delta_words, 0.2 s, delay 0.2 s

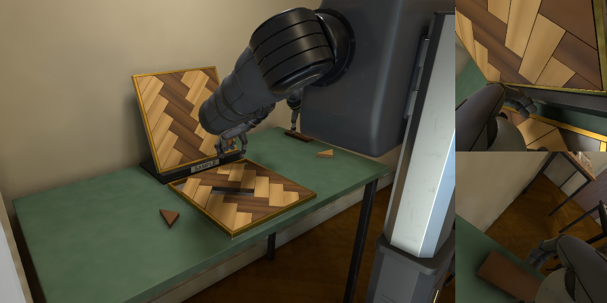R 328 501 1425, 0 100 0, 78 0 62, 51, tips 15 13 124, 24 80 125, 6 80 125, -10 40 66, -21 39 59. L 20 474 1083, 0 100 0, 99 0 -12, 51, tips 15 -14 124, 24 -80 125, 7 -80 126, -10 -40 66, -22 -39 59. Base. Camera 1339, 0 39 92, 100 -1 0

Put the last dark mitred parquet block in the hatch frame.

R down 19 close 26t500512500i500488500m500487500r500500500l500500500 L up 9 cw 8 close 10t500493500i500504500m500505500r500500500l500500499 B500500500
